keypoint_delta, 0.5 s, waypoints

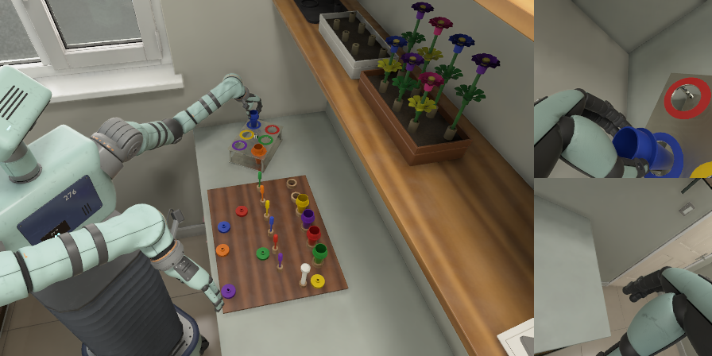R -134 733 344, 0 100 0, 83 0 -55, 81, tips 13 -10 103, 18 89 104, 3 90 105. L -49 957 1241, -1 100 2, -72 0 -69, 31, tips 12 -17 104, 17 -60 105, 3 -61 105. Base. Camera 1096, 1 74 67, 100 -1 0

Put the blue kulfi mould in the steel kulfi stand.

R500500500500500500500500500 L500542500511500510489500490t501490498i500507498m500504499 B500500500
